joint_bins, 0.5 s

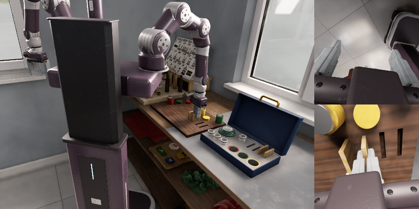R joints 37 48 51 74 -1 6 12, 327 -390 55, 0 0 -100, -75 -66 0, 7. L joints 66 30 17 109 0 23 -66, 204 517 258, 0 0 -100, 0 -100 0, 94. Torso joints 836. Base. Camera -825 -400 645, 89 19 -42, 22 -97 3

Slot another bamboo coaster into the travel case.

132 101 129 148 129 134 123 0 128 128 128 128 128 128 128 255 128 128 128 128
